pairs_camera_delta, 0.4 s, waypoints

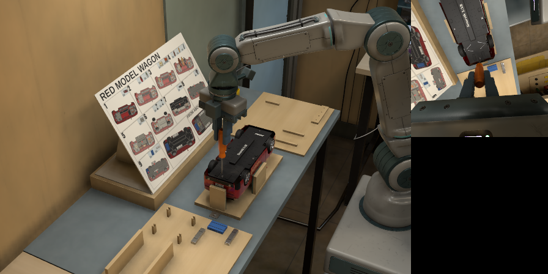R 41 0 1336, 1 82 57, 75 37 -55, 17. Camera 983, -2 -82 -57

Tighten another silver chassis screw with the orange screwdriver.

position x=+1 y=+1 z=-1 rotation rx=-0.4 ry=-46.1 rz=-31.9 grip=-17
